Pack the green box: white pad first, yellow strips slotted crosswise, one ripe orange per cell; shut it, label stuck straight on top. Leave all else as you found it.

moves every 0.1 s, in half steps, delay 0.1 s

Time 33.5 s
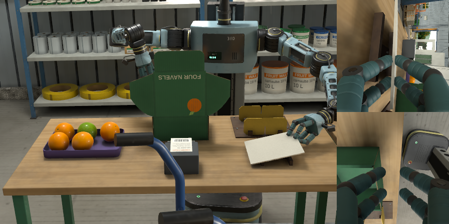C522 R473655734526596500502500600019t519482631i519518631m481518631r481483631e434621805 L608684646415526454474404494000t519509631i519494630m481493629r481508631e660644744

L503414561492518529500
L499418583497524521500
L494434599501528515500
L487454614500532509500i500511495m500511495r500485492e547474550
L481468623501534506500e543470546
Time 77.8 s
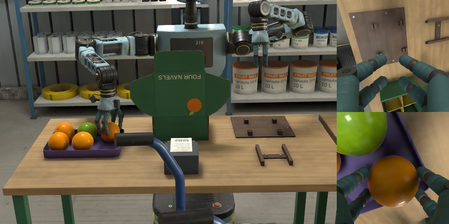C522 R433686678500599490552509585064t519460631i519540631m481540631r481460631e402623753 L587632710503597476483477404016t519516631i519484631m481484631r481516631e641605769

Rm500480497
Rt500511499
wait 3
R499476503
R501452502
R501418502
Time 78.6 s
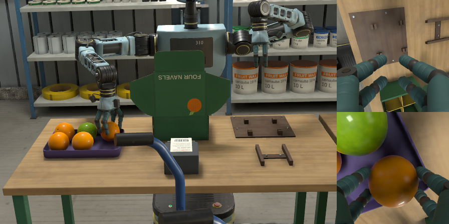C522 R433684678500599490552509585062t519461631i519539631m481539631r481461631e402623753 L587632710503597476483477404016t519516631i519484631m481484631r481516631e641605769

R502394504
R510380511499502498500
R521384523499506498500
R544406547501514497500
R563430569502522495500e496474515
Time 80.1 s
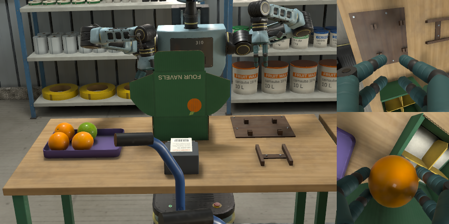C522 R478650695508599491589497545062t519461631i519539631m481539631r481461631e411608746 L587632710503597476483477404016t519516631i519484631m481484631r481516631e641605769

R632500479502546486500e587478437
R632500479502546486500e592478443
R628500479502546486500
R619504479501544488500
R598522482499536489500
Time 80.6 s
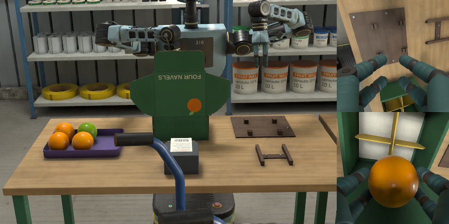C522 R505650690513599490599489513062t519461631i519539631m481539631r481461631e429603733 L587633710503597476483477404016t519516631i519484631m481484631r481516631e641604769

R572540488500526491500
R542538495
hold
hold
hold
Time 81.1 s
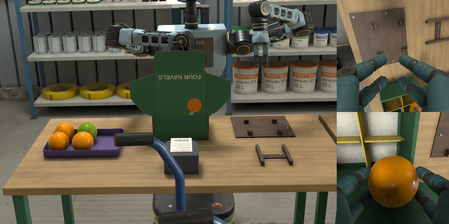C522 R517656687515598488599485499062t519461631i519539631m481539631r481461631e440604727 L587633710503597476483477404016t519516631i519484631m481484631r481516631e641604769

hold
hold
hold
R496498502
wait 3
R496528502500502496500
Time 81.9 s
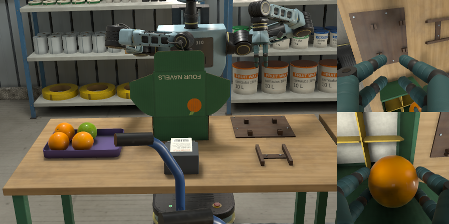C522 R517657687515598488599484499062t519461631i519539631m481539631r481461631e440604727 L587633710503597476483477404016t519516631i519484631m481484631r481516631e641605769

R496556502500502491500e483526497
R496574502501502488500e480532496
R498574501499500489500
R499566503
R497554504499500498500
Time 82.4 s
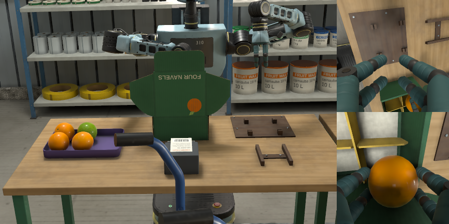C522 R517669687521597488598479498062t519461631i519539631m481539631r481461631e437609727 L587632710503597476483477404016t519516631i519484631m481484631r481516631e641605769

R493534504501500511500
R488518504500500522500
R486506503500500531500
R484500504500500536500
R488496504500500527500
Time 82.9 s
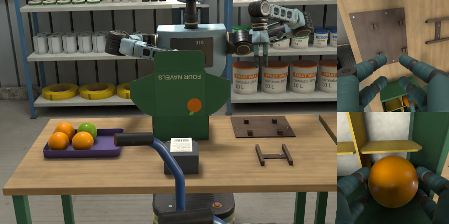C522 R515675687509599488600491498062t519461631i519539631m481539631r481461631e440611725 L587633710503597476483477404016t519516631i519484631m481484631r481516631e641605769

R495496503
R505494502
R516492501
hold
R510494502
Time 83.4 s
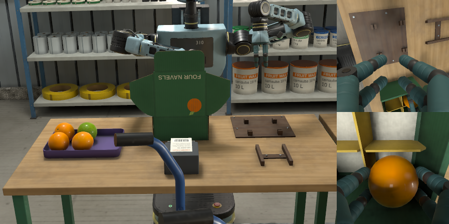C522 R516675687500599488600500498062t519461631i519539631m481539631r481461631e446609724 L587632710503597476483477404016t519516631i519484631m481484631r481516631e641604769

hold
hold
hold
R499496503498500487500
R499494503498500474500e457508508
R497494504498500465500
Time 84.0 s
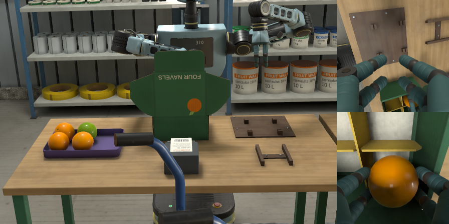C522 R517674687501599488600499498062t519461631i519539631m481539631r481461631e446609724 L587633710503597476483477404016t519516631i519484631m481484631r481516631e641604769

R497496504500500464500
R496508502500500473500
R498518501
R499516503
hold
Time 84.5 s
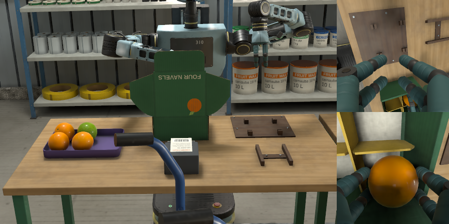C522 R517675687522597487597478498062t519461631i519539631m481539631r481461631e436613726 L587632710503597476483477404016t519516631i519484631m481484631r481516631e641604769

hold
hold
R498500501t500508500i500485499m500485499r500514499
Rt500503500i500495500m500495500r500505500
Rt500499500i500501500m500501500r500499500
Rt500498500i500502500m500502500r500498500
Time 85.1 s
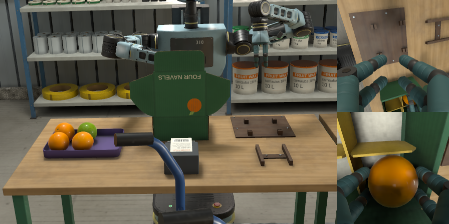C522 R517677687522597488597477498063t519460631i519539631m481539631r481461631e436614726 L587633710503597476483477404016t519516631i519484631m481484631r481516631e641604769

hold
hold
hold
hold
hold
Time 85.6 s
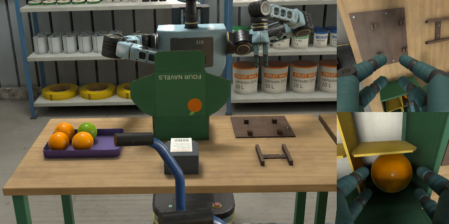C522 R517677687522597487597477498066t519459631i519541631m481541631r481459631e436614726 L587633710503597476483477404016t519516631i519484631m481484631r481516631e641604769

hold
hold
R494468505
R487436509e490470512
R475412512499496503500
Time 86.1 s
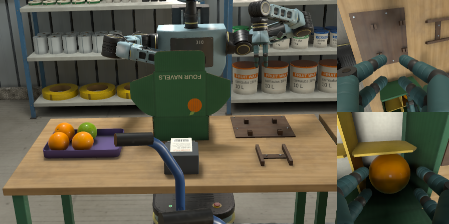C522 R517676687522597488597477498066t519459631i519541631m481541631r481459631e436613726 L587633710503597476483477404016t519516631i519484631m481484631r481516631e641604769

R463410516499492503500
R440434523500486504500
R414464529499480507500
R385488533498474510500e413504554
R367500533498470510500e407514564
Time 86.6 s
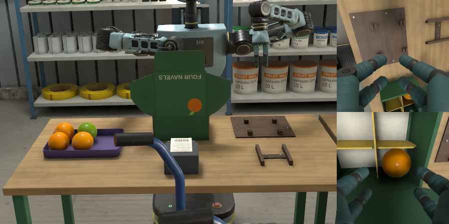C522 R508661691521597488598480505066t519459631i519541631m481541631r481459631e428608731 L588633710503597476483477404016t519516631i519484631m481484631r481516631e641604769

R364506528498468510500e411520569
R368508519498468510500e423526565
R373508510499470512500e434522564
R375508504499470512500
R372508499499470512500
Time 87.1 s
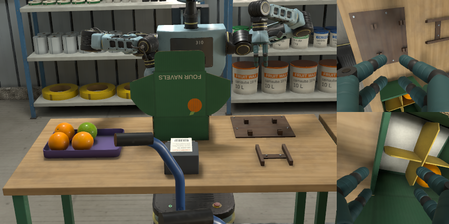C522 R481661695517598490595486527066t519459631i519541631m481541631r481459631e409611746 L587632710503597476483477404016t519516631i519484631m481484631r481516631e641605769

R369510496499470512500
R366510495499470512500
R366508495497470513500
R366508495497468513500
R366508495496468511500
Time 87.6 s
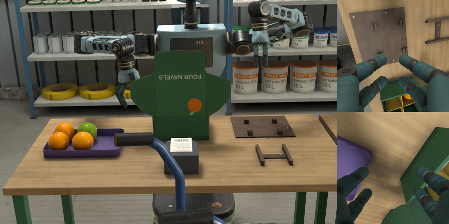C522 R453663694512599491588493547066t519459631i519541631m481541631r481459631e400617759 L587632710503597476483477404016t519516631i519484631m481484631r481516631e641605769

R367510493496470511500
R370508491497470513500
R376508488497472513500e491504527
R379508486499472512500
R373508478496472511500
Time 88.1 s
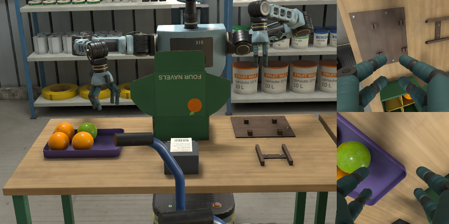C522 R426665692507599491576500566066t519459631i519541631m481541631r481459631e396621768 L587632710503597476483477404016t519516631i519484631m481484631r481516631e641604769

R364508469497468513500
R364508460497468513500
R371510457497470513500
R393522460496476511500
R413532465496480509500
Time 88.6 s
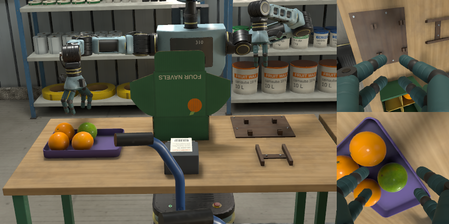C522 R399666685503600491559505580066t519459631i519541631m481541631r481459631e396621766 L587632710503597476483477404016t519516631i519484631m481484631r481516631e641604769

R445526478
R470516490498494505500
hold
hold
hold
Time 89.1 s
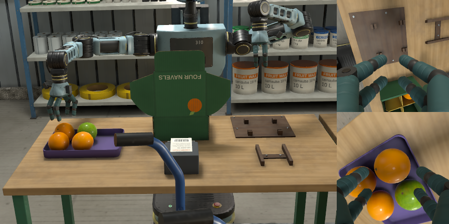C522 R387671680500599490551509585067t519459631i519541631m481541631r481459631e398622762 L587632710503597476483477404016t519516631i519484631m481484631r481516631e641604769

hold
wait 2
R504498503
hold
hold
R503498501
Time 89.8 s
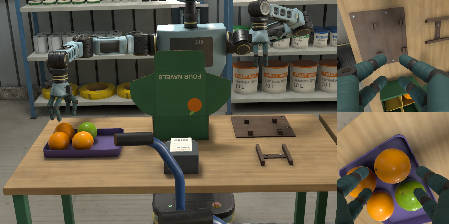C522 R387671680500599490551509585067t519459631i519541631m481541631r481459631e398622762 L587632710503597476483477404016t519516631i519484631m481484631r481516631e641604769

hold
hold
R500514509487500500500t500496500i500504500m500504500r500496500
R500532513476498501500
R498548510478498500500
R498556501484498499500
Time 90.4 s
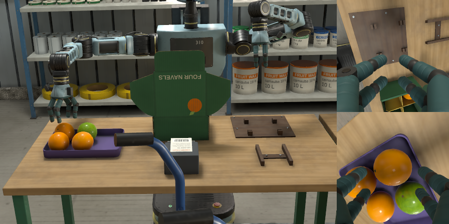C522 R387674681499598482551516585073t519455631i519544631m481544631r481456631e396623766 L587632710503597476483477404016t519516631i519484631m481484631r481516631e641604769

R501558493
R502552490
R502534495
hold
hold
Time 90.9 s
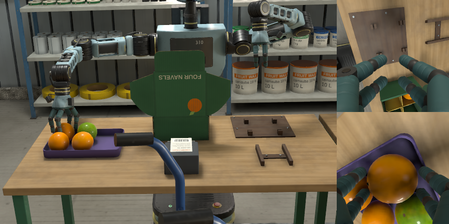C522 R387685679500597478550519584074t519455631i519545631m481544631r481455631e395626768 L587632710503597476483477404016t519516631i519484631m481484631r481516631e641604769

hold
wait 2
Rt500506500i500495500m500495500r500505500
hold
Rt500506500m500495500r500505500
Rt500499500i500501500m500499500r500505500
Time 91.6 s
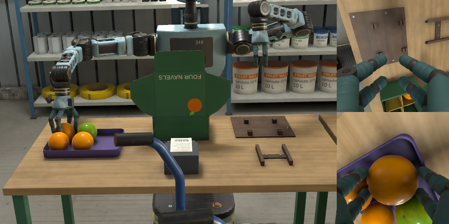C522 R387685680500597477550520584068t519458631i519542631m481542631r481458631e395626768 L587632710503597476483477404016t519516631i519484631m481484631r481516631e641604769

Rt500504500i500494500m500494500r500505500
Rt500509499i500486499m500486499r500513499
Rt500515498i500478497m500478497r500520497
Ri500478497m500478497r500521497
hold
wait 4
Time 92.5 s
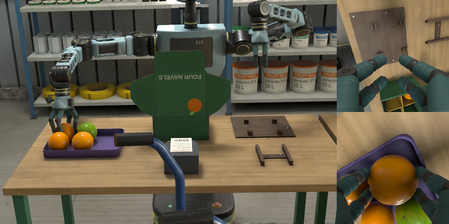C522 R387685680500597477550520584061t519462630i519539631m481538631r481462631e395626768 L587632710503597476483477404016t519516631i519484631m481484631r481516631e641604769

R503494501
hold
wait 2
R501476502
R501454502
R502418504e503478496
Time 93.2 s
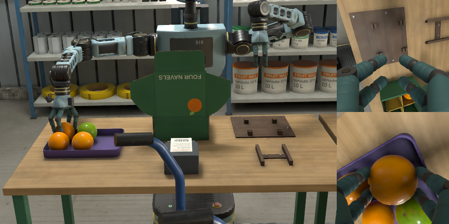C522 R387683679500597477550520584061t519462630i519539631m481538631r481462631e395626768 L587632710503597476483477404016t519516631i519484631m481484631r481516631e641604769

R504392504
R516384505500504500500
R531394509500510500500
R565424514500518500500
R596452522502526499500
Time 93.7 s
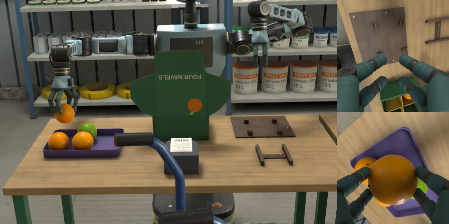C522 R390663680499597477553520582061t519462630i519539631m481538631r481462631e395622768 L587632710503597476483477404016t519516631i519484631m481484631r481516631e641604769

R620474525502534499500
R628484528502536499500
R632488528501538497500
R633490530501538497500e508484480
R633490530501538497500e513476471
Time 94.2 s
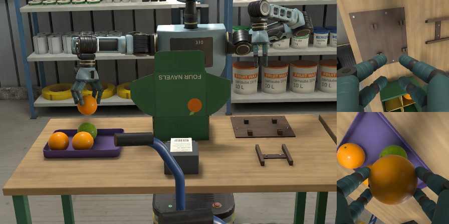C522 R414658685494597478572519567061t519462630i519539631m481538631r481462631e395621769 L587632710503597476483477404016t519516631i519484631m481484631r481516631e641604769

R633490530501538497500
R633490530501536497500
R633490530501536497500
R630490527501536497500
R626490524501536497500
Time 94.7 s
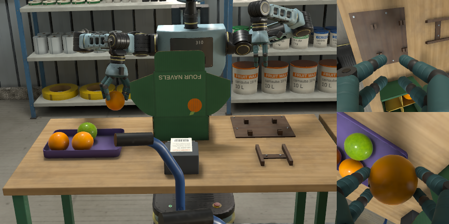C522 R442656690489597481587519545061t519462630i519539631m481538631r481462631e399615761 L587632710503597476483477404016t519516631i519484631m481484631r481516631e641604769

R623492519503536496500e554464429
R624492512501534497500e564462426
R631490502501536497500e581460420
R639490491500540496500e599460415
R636492481500538496500
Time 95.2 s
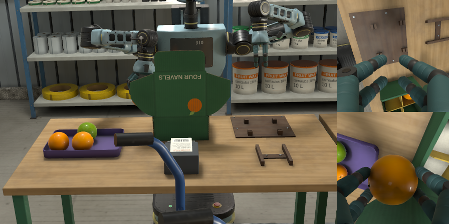C522 R468654692485598485596518520061t519462630i519539631m481538631r481462631e411608745 L587632710503597476483477404016t519516631i519484631m481484631r481516631e641604769

R624498476501536497500
R598518478501528497500
R570536483499520498500
R540536491
hold
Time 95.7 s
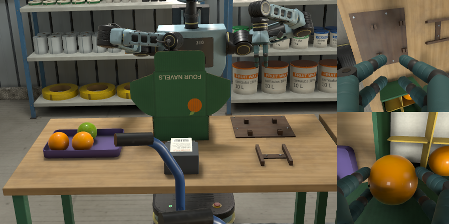C522 R490657688483598489599517499061t519462630i519539631m481538631r481462631e431604731 L588633710503597476483477404016t519516631i519484631m481484631r481516631e641604769

R505508502499502498500
hold
hold
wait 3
R496500502
hold
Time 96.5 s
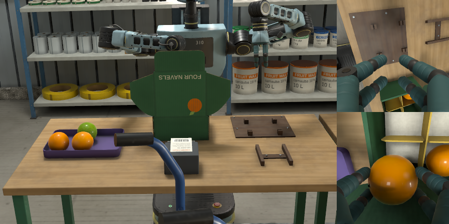C522 R491659687484598489599516497061t519462630i519539631m481538631r481462631e433605730 L587633710503597476483477404016t519516631i519484631m481484631r481516631e641605769

hold
R497498504
hold
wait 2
R499520503499500503500
R499544503500498504500
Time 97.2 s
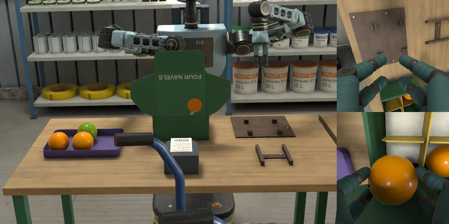C522 R491660688484598489599516497061t519462630i519539631m481538631r481462631e432606730 L587632710503597476483477404016t519516631i519484631m481484631r481516631e641605769

R500564504500498504500
R499568503e504522491
R497568504
R498564505
R499554503
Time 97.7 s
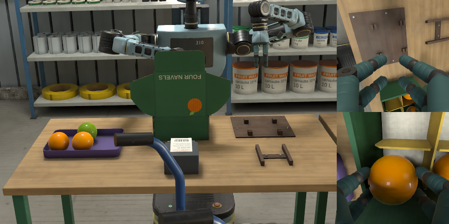C522 R491673688481598489598519498061t519462630i519539631m481538631r481462631e433610728 L587633710503597476483477404016t519516631i519484631m481484631r481516631e641605769

R499540503
R499524503
hold
hold
hold
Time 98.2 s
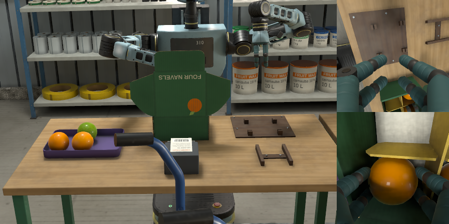C522 R491680688481598489598519498060t519462630i519539631m481538631r481462631e433613727 L588633710503597476483477404016t519516631i519484631m481484631r481516631e641605769

hold
Rt500506500i500490499m500490499r500509499
Rt500499500i500499500m500499500r500499500
Rt500498500i500502500m500502500r500498500
Rt500498500
Rr500499500
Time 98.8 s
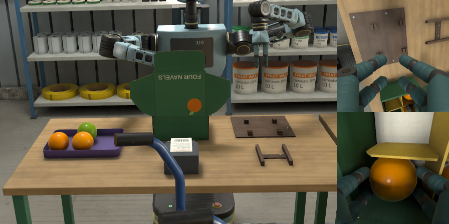C522 R491680688481598489598519498063t519461630i519540631m481539631r481461631e433613727 L587633710503597476483477404016t519516631i519484631m481484631r481516631e641605769

R498500501
hold
hold
hold
Rt500498500
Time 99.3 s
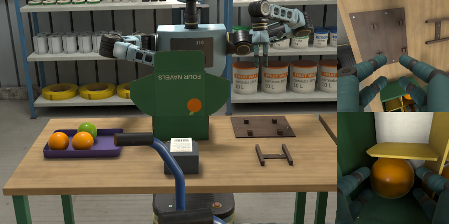C522 R491680688481598489598519498064t519460630i519540631m481540631r481460631e433613727 L587633710503597476483477404016t519516631i519484631m481484631r481516631e641605769

hold
hold
hold
hold
hold
